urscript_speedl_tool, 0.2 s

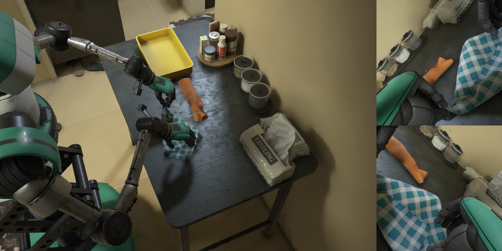R -58 1075 757, 3 100 0, 87 -2 50, 40, tips 15 19 124, 21 74 125, 4 75 125, -13 75 122, -27 77 109. L -113 1074 949, 1 100 1, -100 1 0, 0, tips 15 -40 125, 21 -53 126, 4 -50 127, -13 -47 122, -28 -49 109. Base. Camera 1127, -2 79 61, 100 2 0

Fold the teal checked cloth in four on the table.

speedl(in_tool([0.052, -0.005, 0.044, 0.02, 0.00, 0.34]), a=5) # right
rq_move(148) # right
set_thumb([0.000, 0.000, 0.000]) # right
set_index([0.000, 0.000, 0.000]) # right
set_middle([0.000, 0.000, 0.000]) # right
set_ring([0.000, 0.000, 0.000]) # right
set_little([0.000, 0.000, 0.000]) # right
speedl(in_tool([0.000, 0.000, 0.000, 0.00, 0.00, 0.00]), a=5) # left
rq_move(255) # left
set_thumb([0.000, 0.000, 0.000]) # left
set_index([0.000, 0.000, 0.000]) # left
set_middle([0.000, 0.000, 0.000]) # left
set_ring([0.000, 0.000, 0.000]) # left
set_little([0.000, 0.000, 0.000]) # left
set_base([0.000, 0.000, 0.00])
